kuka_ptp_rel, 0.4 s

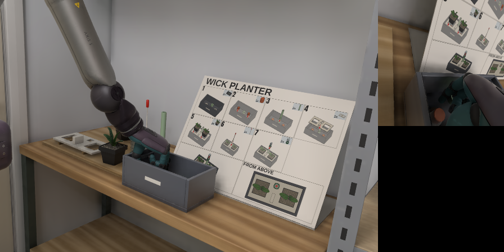R joints -6 52 -27 117 8 -16 40, 497 -177 34, 8 5 -100, 61 -79 1, 26, tips 15 18 124, 15 76 126, 6 44 74, -10 40 65, -22 39 58. Torso joints 773. Base. Camera -313 -588 410, 90 35 -26, 38 -92 7

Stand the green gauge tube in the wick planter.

PTP_REL {A1 -0.96, A2 -4.29, A3 -1.46, A4 1.21, A5 -0.55, A6 2.91, A7 -1.05}
GRIP(26.1)
SET_little({little_x -0.2, little_y -0.1, little_z 1.2})
